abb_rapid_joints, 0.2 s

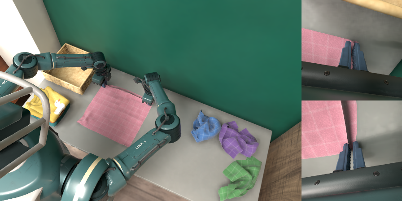R joints 85 28 -110 66 -85 68 -53, 561 -207 793, 0 -1 -100, 100 2 0, 7. L joints 82 9 -106 56 93 -71 -42, 560 58 793, 1 0 -100, 100 0 1, 6. Torso joints 371. Base. Camera -14 -397 1911, 46 15 -88, 39 -92 5
T_ROB_R: MoveAbsJ [84.6,28.3,-109.7,65.9,-85.4,68.3,-53.4], vmax, fine, tool0;
T_ROB_R: g_MoveTo 7.3;
T_ROB_L: MoveAbsJ [81.7,8.8,-105.8,56.3,92.5,-70.9,-41.6], vmax, fine, tool0;
T_ROB_L: g_MoveTo 5.6;
Set_torso [371.0];
Set_base [0.0,0.0,0.0];

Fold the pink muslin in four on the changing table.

T_ROB_R: MoveAbsJ [84.4,28.6,-109.8,66.5,-85.6,67.8,-53.1], vmax, fine, tool0;
T_ROB_R: g_MoveTo 4.3;
T_ROB_L: MoveAbsJ [81.6,8.9,-105.9,56.6,92.4,-70.7,-41.4], vmax, fine, tool0;
T_ROB_L: g_MoveTo 2.7;
Set_base [0.0,-0.1,0.0];
